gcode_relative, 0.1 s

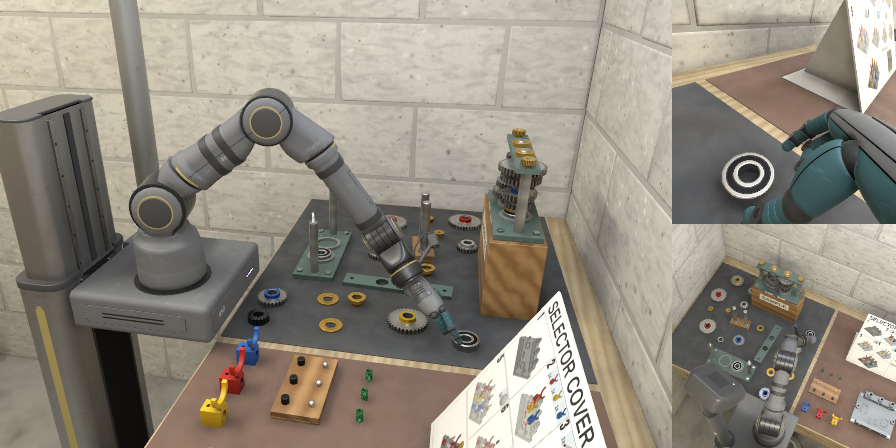R 611 19 860, 54 17 -82, 31 -95 0, 42, tips 13 2 105, 13 77 105, 5 36 62. Base. Camera 580 -900 1478, -19 89 -41, 98 20 0

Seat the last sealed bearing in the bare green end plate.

G91 G1 X3.9 Y0.6 Z-5.0 A-0.1 B0.1 C0.0 S42.4
